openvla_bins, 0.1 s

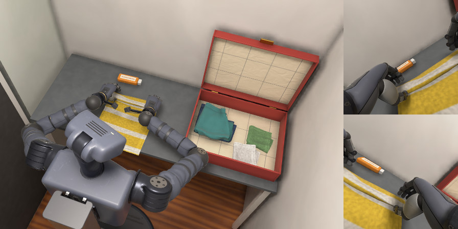R -116 -50 1739, -6 16 98, 31 -94 17, 29, tips 15 25 124, 21 69 126, 4 69 126, -12 69 122, -27 71 109. L -301 -106 1764, 17 23 96, -31 94 -17, 29, tips 15 -25 124, 21 -69 126, 4 -69 126, -13 -69 122, -28 -71 109. Base. Camera 1484, 7 -55 -83

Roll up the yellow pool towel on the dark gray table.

128 127 129 125 127 128 78 128 128 128 128 128 128 128 128 128 128 128 128 128 128 128 129 127 129 125 127 128 79 128 128 128 128 128 128 128 128 128 128 128 128 128 128 128 128 128 128
